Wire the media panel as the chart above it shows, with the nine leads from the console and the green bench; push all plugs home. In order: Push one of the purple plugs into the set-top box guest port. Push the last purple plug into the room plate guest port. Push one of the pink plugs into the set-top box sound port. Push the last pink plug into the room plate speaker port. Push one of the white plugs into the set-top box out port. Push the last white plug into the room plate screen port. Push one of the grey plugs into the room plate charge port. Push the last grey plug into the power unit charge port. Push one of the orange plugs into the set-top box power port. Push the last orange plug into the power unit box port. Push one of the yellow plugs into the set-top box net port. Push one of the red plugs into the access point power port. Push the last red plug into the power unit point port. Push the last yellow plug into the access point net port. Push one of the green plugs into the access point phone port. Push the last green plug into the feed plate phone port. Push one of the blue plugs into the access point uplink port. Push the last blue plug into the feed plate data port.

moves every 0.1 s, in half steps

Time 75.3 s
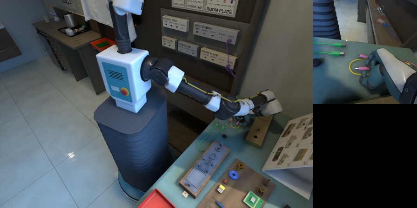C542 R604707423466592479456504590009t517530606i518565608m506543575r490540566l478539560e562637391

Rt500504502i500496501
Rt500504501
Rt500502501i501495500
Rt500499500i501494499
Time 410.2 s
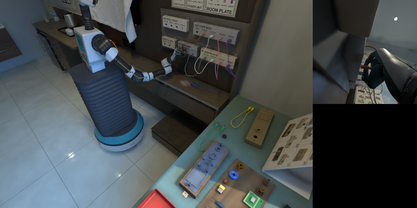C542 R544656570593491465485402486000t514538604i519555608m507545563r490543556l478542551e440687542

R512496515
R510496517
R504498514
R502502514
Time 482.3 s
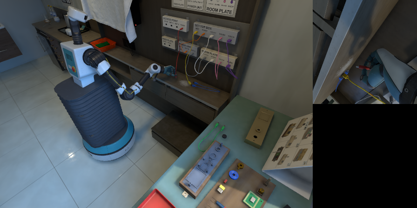C542 R525706565590525464528530591000t518535606i519556607m507543565r490541558l478541553e420706510

hold
hold
R492486501510512499500t501509496i501490495r500502499
R488478501522524496500t502514493i503486492
R486472504534534494500t502514492
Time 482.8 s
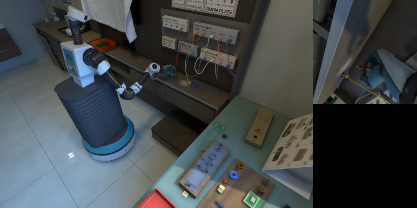C542 R524704565587527459536523590000t518535606i519555607m507544564r490542556l478541551e419707513

R489474507537538492500t502515492i503486492m500501499
R494480515539544491500
R499492522539546491500
R504502536537548492500
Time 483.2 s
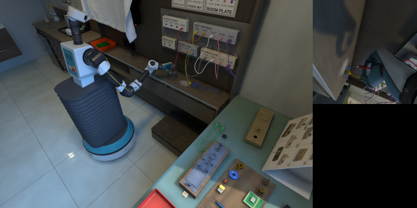C542 R522701567574537443562497578000t518535606i519554608m507545563r490543556l478541551e417708526

R506508550535548490500
R503502562534544482500
R499488564533540474500
R492470557534530464500
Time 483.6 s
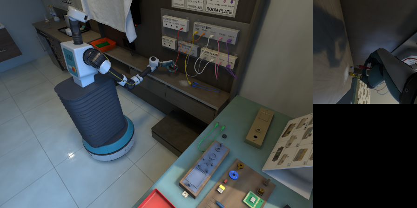C542 R523703578558545432581472551000t518535606i519554608m507545563r490543556l478541551e418704546

R487456548533522456500
R482446536535516452500
R479438529535510450500
R475436525532504448500
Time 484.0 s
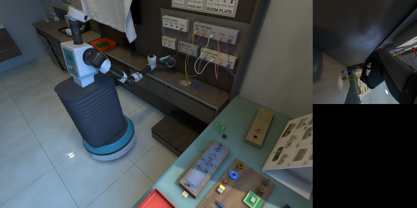C542 R521694586563542435574441532000t518535606i519554608m507545563r490543556l478541551e417702554

R472434521532500448500
R468434518532496448500
R464434516530494448500
R460434517530490448500i503485491
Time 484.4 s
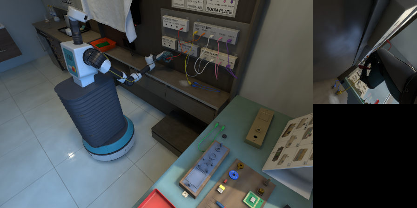C542 R515679591578529445543411514000t518535606i519554608m507545563r490543556l478541551e415703554

R457434515530486448500
R451436514528484448500
R451436512526482449500
R458442507523482453500
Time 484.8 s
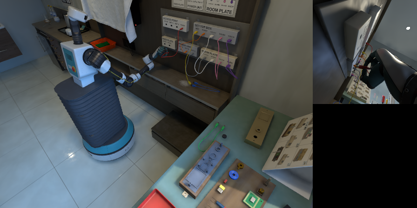C542 R506666595591508458507400496000t518535606i519554608m507545563r490543556l478541551e413704553

R475450497518484460500
R508464479511488473500
R542474461506492483500
R567482448
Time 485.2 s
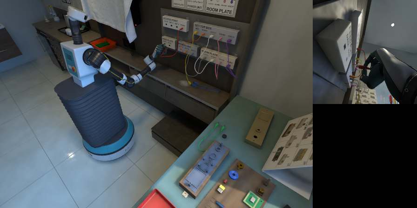C542 R507658591594492467487402487000t518535606i519554608m507545563r490543556l478541551e418704548

R574486445
R573488447
R569488450
R558490459
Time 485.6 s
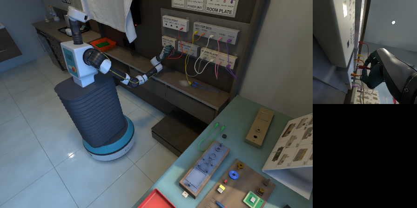C542 R521656582594491467486402487000t518535606i519554608m507545563r490543556l478541551e428699541

R541494471
R520496486
hold
hold
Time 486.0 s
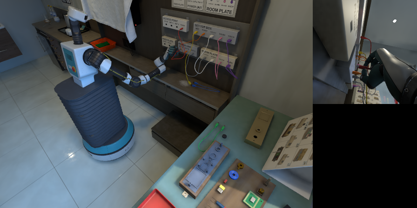C542 R529656577594491467486402487000t518535606i519554608m507545563r490543556l478541551e432697539

hold
hold
hold
R500496502t501514493i503485489
R505496506
